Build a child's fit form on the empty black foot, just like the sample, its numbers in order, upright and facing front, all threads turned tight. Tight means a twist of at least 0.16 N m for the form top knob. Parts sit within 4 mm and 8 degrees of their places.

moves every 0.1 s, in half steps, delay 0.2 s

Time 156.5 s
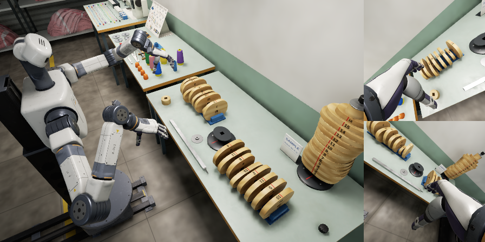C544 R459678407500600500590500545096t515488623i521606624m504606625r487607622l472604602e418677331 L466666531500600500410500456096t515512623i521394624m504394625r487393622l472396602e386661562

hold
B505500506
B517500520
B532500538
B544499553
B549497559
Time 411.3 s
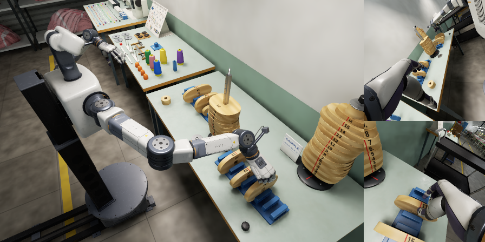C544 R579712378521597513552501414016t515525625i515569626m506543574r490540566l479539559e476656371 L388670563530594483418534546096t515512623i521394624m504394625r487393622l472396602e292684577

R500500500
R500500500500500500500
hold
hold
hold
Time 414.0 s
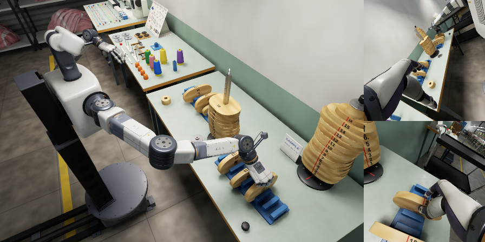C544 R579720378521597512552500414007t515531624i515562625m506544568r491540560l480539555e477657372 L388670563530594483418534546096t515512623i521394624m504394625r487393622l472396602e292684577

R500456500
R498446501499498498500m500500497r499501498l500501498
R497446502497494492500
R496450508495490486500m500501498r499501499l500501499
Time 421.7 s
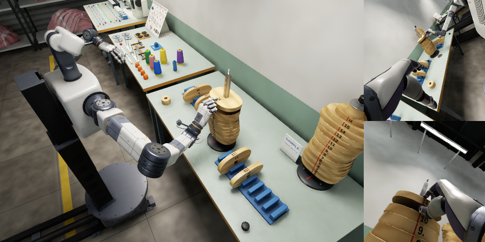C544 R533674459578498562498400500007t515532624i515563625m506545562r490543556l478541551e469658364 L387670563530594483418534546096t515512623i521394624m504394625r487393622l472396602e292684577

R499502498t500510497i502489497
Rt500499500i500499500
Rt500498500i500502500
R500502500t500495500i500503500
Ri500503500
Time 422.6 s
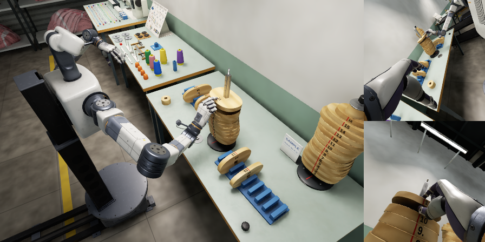C544 R533674459578498562498400500012t515530624i515568626m506545562r490543556l478541551e469658364 L387670563530594483418534546096t515512623i521394624m504394625r487393622l472396602e292684577

Rt500495501
Rt500494501
hold
R497504500t500494501
R488504494
R477504489t500494501
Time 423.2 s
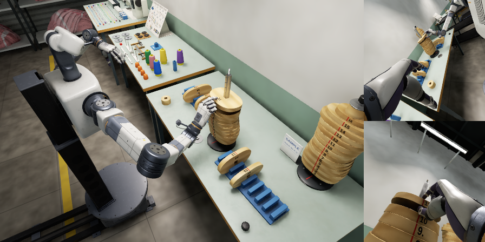C544 R533674459578498562498400500014t515528624i515568626m506545562r490543556l478541551e469658364 L387670563530594483418534546096t515512623i521394624m504394625r487393622l472396602e292684577

R472502485
R471500486502502503500
R473498490505504507500
R472500498507510513500t500503500m500499505r500499502l501498502
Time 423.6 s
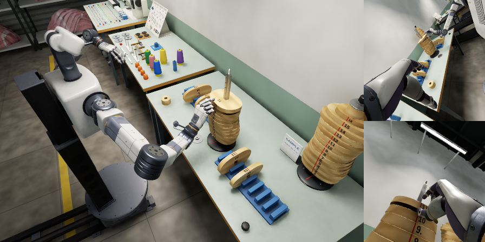C544 R528674456578498562498400500020t515522625i515568626m506545562r490543556l478541551e466657361 L388670563530594483418534546096t515512623i521394624m504394625r487393622l472396602e292684577

R467502509511516519500m500498507r500498506l500498505
R463506521516520523500r500499504l500499504
R466510534517522524500r500497504l500500503
R471514545517522524500m500500502r500498504
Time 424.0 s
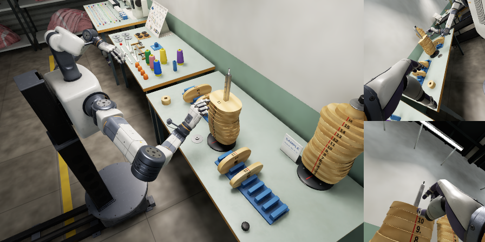C544 R521675456584503555509401493017t515524625i515568626m506543568r490541560l478539554e468658363 L387670563530594483418534546096t515512623i521394624m504394625r487393622l472396602e292684577

R476516552518522522500m500500502l501500502
R482518557518522522500m500500502
R488520563517522524500m500500502r500500502l500500502
R495522565517520524500m500500502r500501502l500500502e547552607
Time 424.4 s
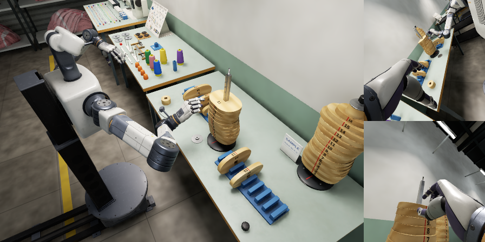C544 R515678466590512542523406477016t515525625i515568626m507543570r490539564l479539557e482664380 L388670563530594483418534546096t515512623i521394624m504394625r487393622l472396602e292684577

R500522562515518521500m500500502e521578581
R503522556515518521500m500501502e498606566
R512524558515518524500e486610566
R519528568514518527500e480604583
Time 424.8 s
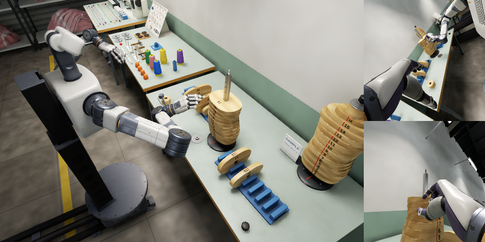C544 R515683479592524531535415461016t515525625i515568626m507542573r490540566l478539559e488680399 L388670563530594483418534546096t515512623i521394624m504394625r487393622l472396602e292684577

R525528573515518528500e479586591
R528530571514516530500e477568592
R530528570512516531500e477552592
R530526567512514531500e471546594
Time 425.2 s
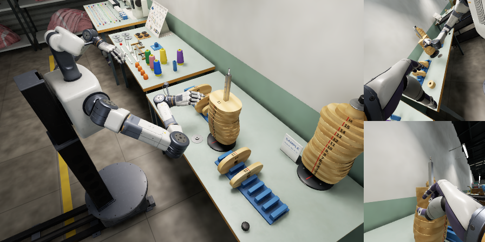C544 R519690493589540522545428447016t515525625i515568626m507543574r490540566l478539559e483700419 L388670563530594483418534546096t515512623i521394624m504394625r487393622l472396602e292684577

R532524566512514531500e462544596
R534526564510514532500e456538597
R531524561510514532500e456526600
R526522557509514533500e458514599
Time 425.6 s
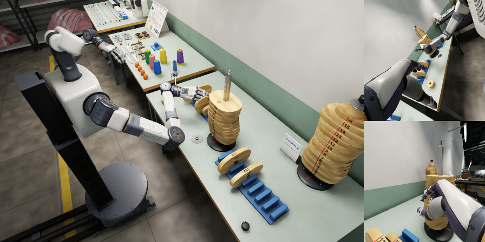C544 R526697507579559516553445436016t515525625i515568626m507543574r490540566l478539559e476709440 L388670563530594483418534546096t515512623i521394624m504394625r487393622l472396602e292684577

R523518557509514533500e467494595
R521518554510514532500
R518516549510514532500
R513516545509514533500
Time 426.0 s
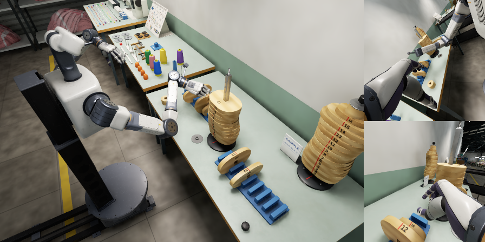C544 R531703520564576513558464427016t515525625i515568626m507543574r490540566l478539559e469708460 L387670563530594483418534546096t515512623i521394624m504394625r487393622l472396602e292684577

R509516543508516531500e496446564
R505518538509516530500
R504520529509516530500
R501522522509516530500e499452540
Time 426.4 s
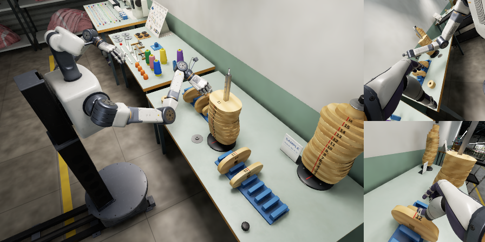C544 R533707530545588512555483418016t515525625i515568626m507543574r490540566l478539559e467698474 L387670563530594483418534546096t515512623i521394624m504394625r487393622l472396602e292684577

R499516513508514521500e505460524
R501512504505510514500e505474511
R501506502503506508500e504486502
hold
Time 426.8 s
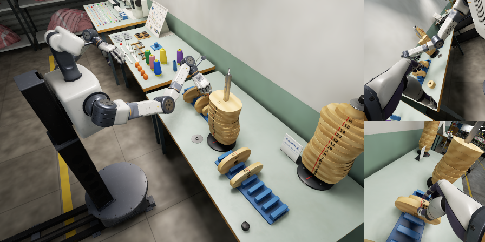C544 R532712534529595514547498412016t515525625i515568626m507543574r490540566l478539559e467689480 L388670563530594483418534546096t515512623i521394624m504394625r487393622l472396602e292684577

hold
hold
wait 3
R499508498499498498500
R499516498
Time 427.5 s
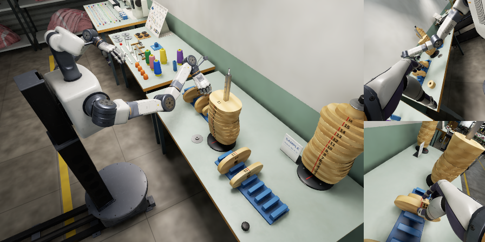C544 R532712534527595514546500411016t515525625i515568626m507543574r490540566l478539559e468689480 L388670563530594483418534546096t515512623i521394624m504394625r487393622l472396602e292684577

R500526497
R500532497
R499528498
R500518500
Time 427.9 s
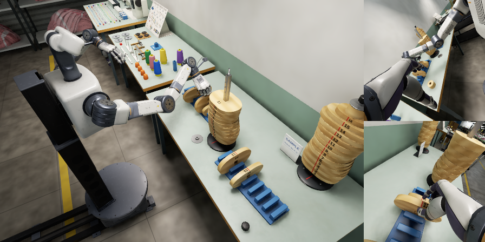C544 R532716534528595514546499411016t515525625i515568626m507543574r490540566l478539559e467692479 L387670563530594483418534546096t515512623i521394624m504394625r487393622l472396602e292684577

R500510500
hold
hold
hold
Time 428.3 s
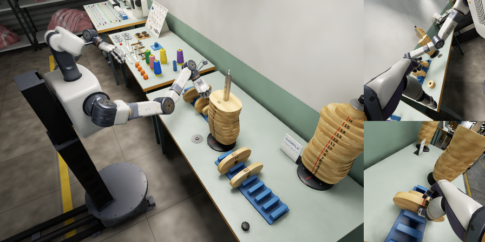C544 R532720533528595514546499411016t515525625i515568626m507543574r490540566l478539559e466693479 L387670563530594483418534546096t515512623i521394624m504394625r487393622l472396602e292684577

Rt500506500i501493500
hold
Rt500506500i501493500
Rt500502499i500497499
Rt501510497i501490497m500500499r500500499
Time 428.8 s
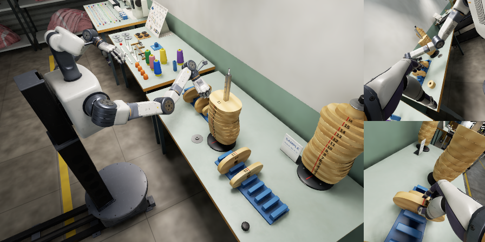C544 R532720534528595514546499411010t515529625i516563626m507543574r490540566l478539559e466693479 L387670563530594483418534546096t515512623i521394624m504394625r487393622l472396602e292684577

R500500500t501518494i502482493m500500497r500500497l501500498
Rt502523492i504478491
Rm500500497r500500497l501500497
Rm500500497r500500497
Rm500500497r500500497l500500498
